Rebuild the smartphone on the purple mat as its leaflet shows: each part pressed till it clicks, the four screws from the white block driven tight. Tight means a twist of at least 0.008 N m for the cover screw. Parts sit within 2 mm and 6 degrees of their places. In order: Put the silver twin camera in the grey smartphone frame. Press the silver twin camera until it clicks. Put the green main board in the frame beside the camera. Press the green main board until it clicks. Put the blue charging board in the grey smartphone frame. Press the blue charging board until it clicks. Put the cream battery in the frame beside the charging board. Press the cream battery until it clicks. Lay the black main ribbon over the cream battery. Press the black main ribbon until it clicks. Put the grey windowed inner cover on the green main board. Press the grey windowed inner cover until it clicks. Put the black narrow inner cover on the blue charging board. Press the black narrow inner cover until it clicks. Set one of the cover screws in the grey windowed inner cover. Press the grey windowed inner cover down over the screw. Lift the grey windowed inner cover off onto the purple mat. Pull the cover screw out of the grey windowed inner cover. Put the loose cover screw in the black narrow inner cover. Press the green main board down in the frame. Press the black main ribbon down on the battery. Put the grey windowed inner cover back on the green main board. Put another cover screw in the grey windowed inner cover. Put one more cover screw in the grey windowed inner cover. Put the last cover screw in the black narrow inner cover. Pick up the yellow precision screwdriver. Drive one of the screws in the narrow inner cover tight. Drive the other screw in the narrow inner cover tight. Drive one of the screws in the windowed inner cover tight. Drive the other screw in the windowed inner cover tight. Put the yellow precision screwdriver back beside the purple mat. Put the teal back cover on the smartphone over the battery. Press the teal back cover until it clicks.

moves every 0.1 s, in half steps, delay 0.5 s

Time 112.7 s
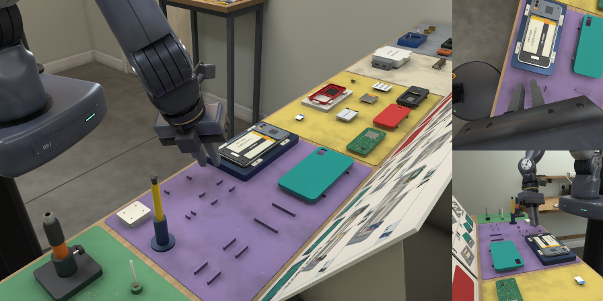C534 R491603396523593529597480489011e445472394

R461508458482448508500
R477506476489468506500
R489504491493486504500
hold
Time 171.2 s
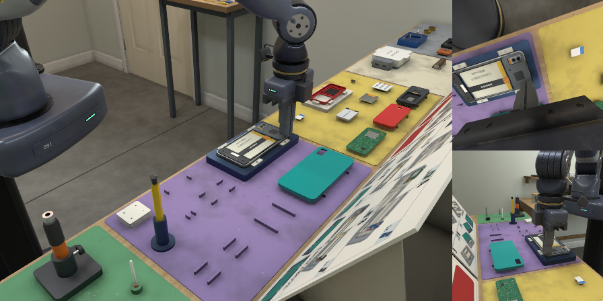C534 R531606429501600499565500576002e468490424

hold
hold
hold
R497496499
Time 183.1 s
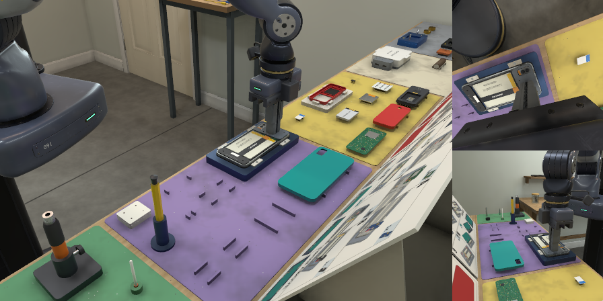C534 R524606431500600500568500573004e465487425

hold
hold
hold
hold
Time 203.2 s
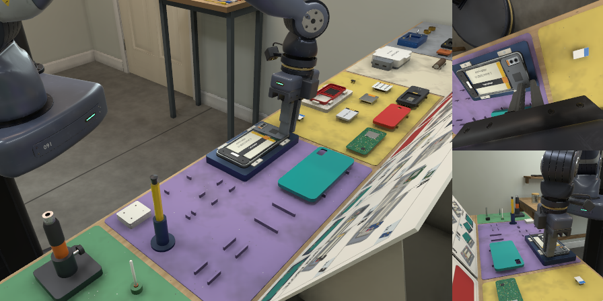C534 R532606431491599489564514576014e471495428

R497500499
hold
hold
hold
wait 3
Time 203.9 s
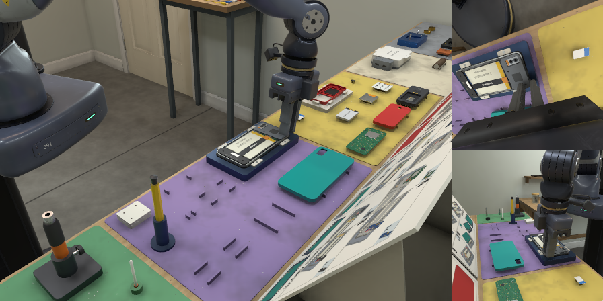C534 R532606431491599489564514576014e471495428

hold
hold
hold
hold
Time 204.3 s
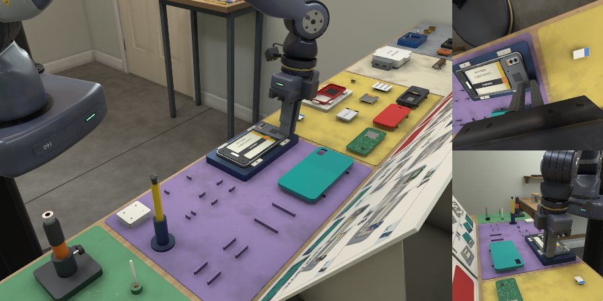C534 R532606431491599489564514576014e471495428

hold
hold
hold
hold
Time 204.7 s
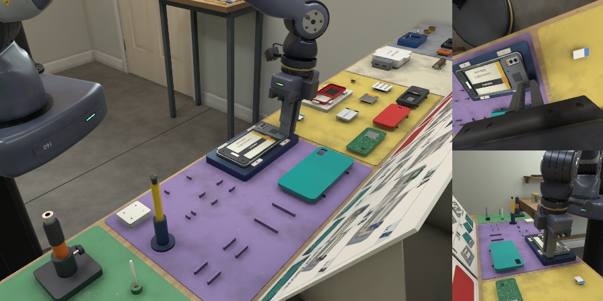C534 R532606431491599489564514576014e471495428

hold
hold
hold
hold
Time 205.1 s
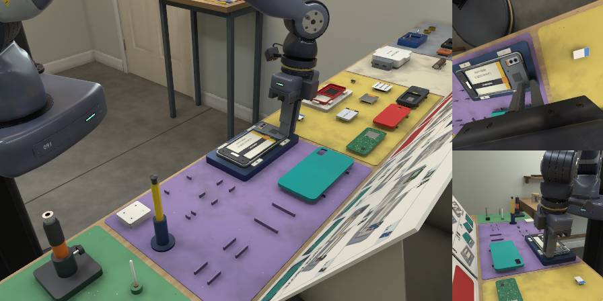C534 R532606431491599489564514576014e471495428

hold
hold
hold
hold
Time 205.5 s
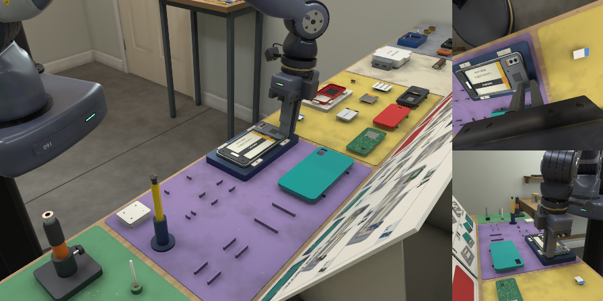C534 R532606431491599489564514576014e471495428

hold
hold
hold
hold
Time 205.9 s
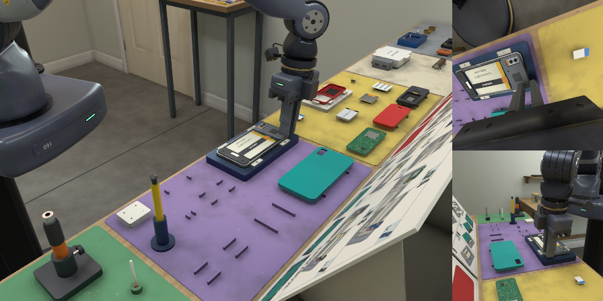C534 R532606431491599489564514576014e471495428

hold
hold
hold
hold
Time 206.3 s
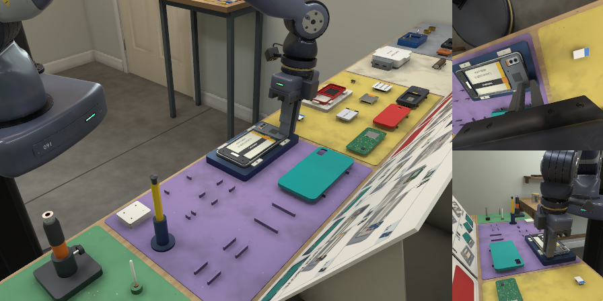C534 R532606431491599489564514576014e471495428

hold
hold
hold
hold
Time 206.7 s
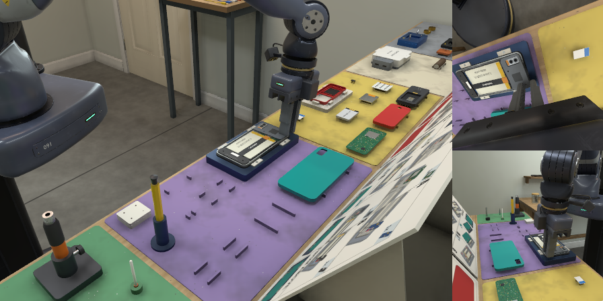C534 R532606431491599489564514576014e471495428

hold
hold
hold
hold
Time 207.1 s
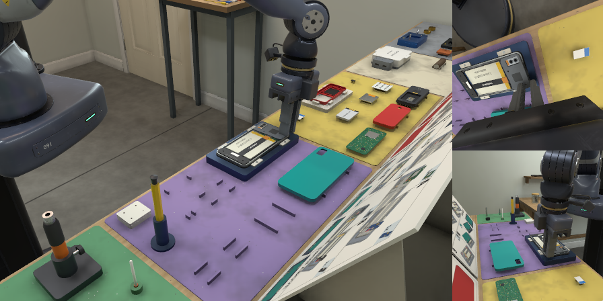C534 R532606431491599489564514576014e471495428

hold
R497500499500500500495
hold
hold
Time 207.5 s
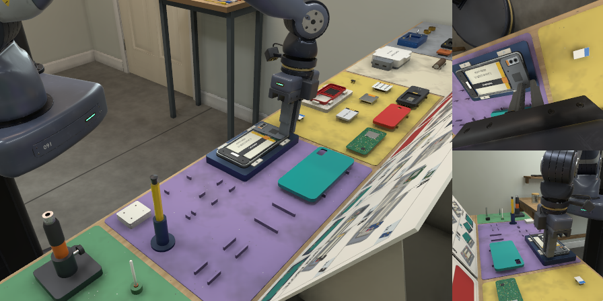C534 R532606431491599489564514576014e471495428

R497500499
hold
hold
hold
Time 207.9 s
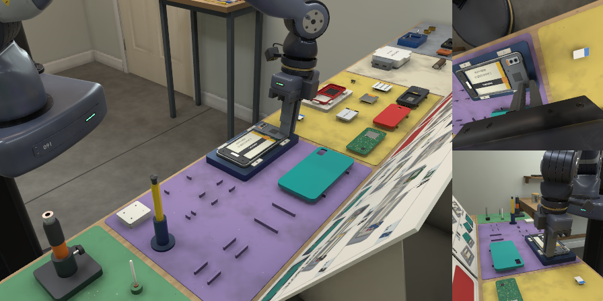C534 R532606431491599489564514576011e471495428

hold
hold
hold
hold
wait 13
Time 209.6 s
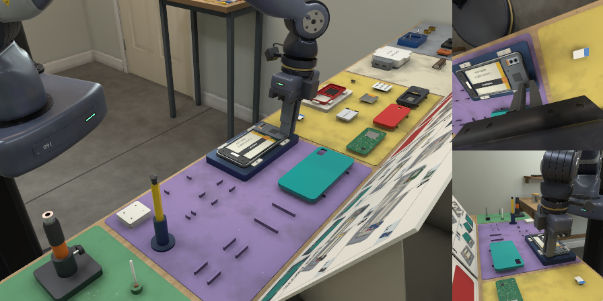C534 R532606431491599489564514576011e471495428

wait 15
R497500499500500500497
hold
hold
hold
hold
hold
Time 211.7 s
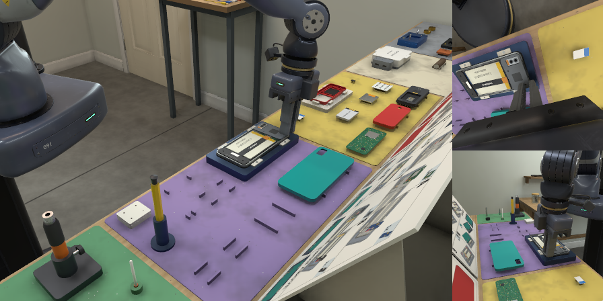C534 R532606431491599489564514576011e471495428

hold
hold
hold
hold
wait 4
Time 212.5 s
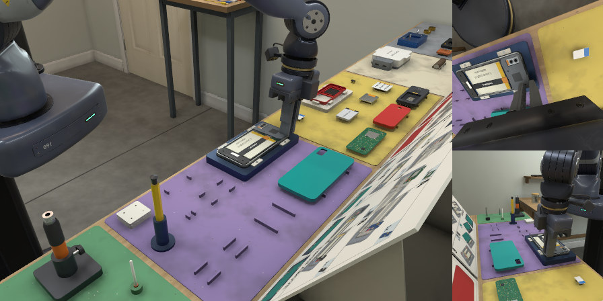C534 R532606431491599489564514576010e471495428

hold
hold
hold
hold
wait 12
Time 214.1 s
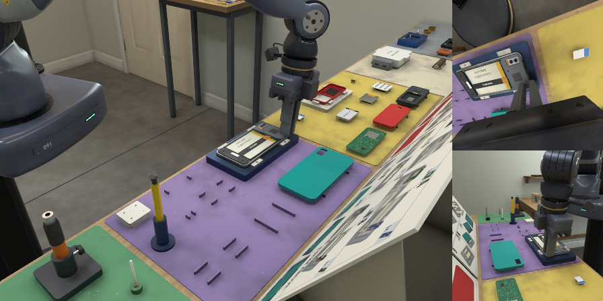C534 R532606431491599489564514576010e471495428

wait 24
R497500497500500500506
hold
R497500499
hold
hold
hold
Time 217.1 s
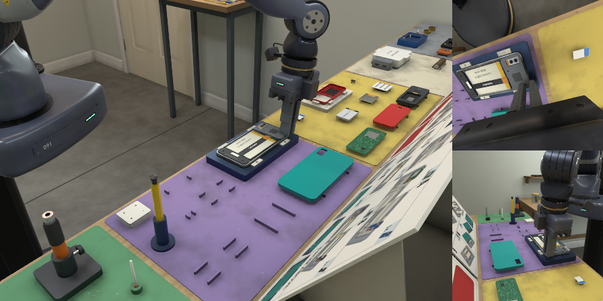C534 R532606431491599489564514576010e471495428

hold
R497498499
R497496499
R497492499
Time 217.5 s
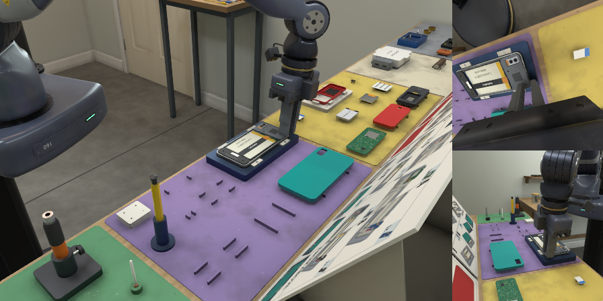C534 R532606431491599489564514576016e471495428

R499490498
R501492497
R503494495
R503496495
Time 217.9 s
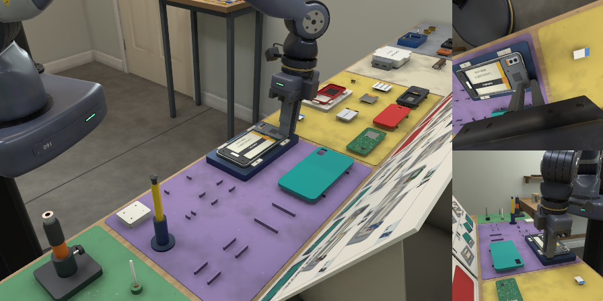C534 R532606431490599489564514576016e471495428

R501496496
hold
hold
hold
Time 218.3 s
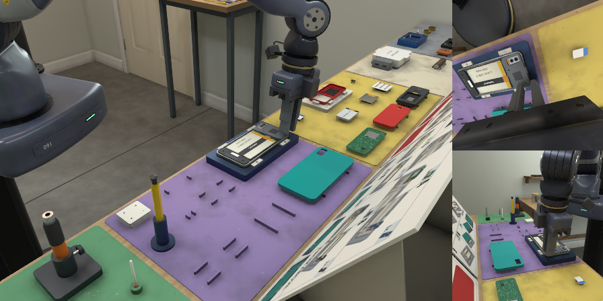C534 R532605430490599489564514576016e471495428

hold
hold
hold
hold
